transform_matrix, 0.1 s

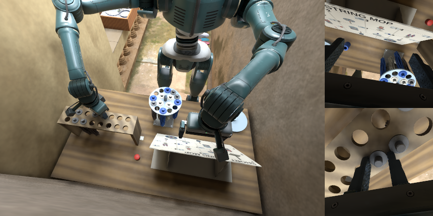R 509 -360 211, -2 1 -100, -44 -90 0, 29. L 608 58 373, 0 1 -100, 1 -100 -1, 110. Base. Camera 778 -46 841, -48 -6 -87, -15 99 2
right matrix: 0.897 -0.443 -0.015 0.509 -0.443 -0.897 0.011 -0.360 -0.018 -0.003 -1.000 0.211; gripper: 0.029
left matrix: 1.000 0.010 0.002 0.608 0.010 -1.000 0.007 0.058 0.002 -0.007 -1.000 0.373; gripper: 0.110
base: 0.000 0.000 0.000

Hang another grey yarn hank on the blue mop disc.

right matrix: 0.897 -0.442 -0.015 0.509 -0.442 -0.897 0.011 -0.360 -0.018 -0.003 -1.000 0.209; gripper: 0.000
